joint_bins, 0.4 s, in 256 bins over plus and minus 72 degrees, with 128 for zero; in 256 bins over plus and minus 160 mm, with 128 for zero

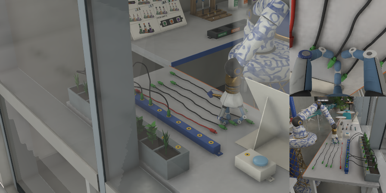R joints -62 57 -41 112 63 37 159, 431 195 -2, 1 -3 -100, -100 0 -1, 23, tips 0 -20 131, 16 9 131, -17 10 131. Torso joints 576. Base. Camera 1644 1354 1013, -50 -73 -47, -81 59 -5

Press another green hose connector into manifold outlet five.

128 128 128 127 128 129 128 25 128 130 128 125 126 128 131 126 129 128 128 128 128
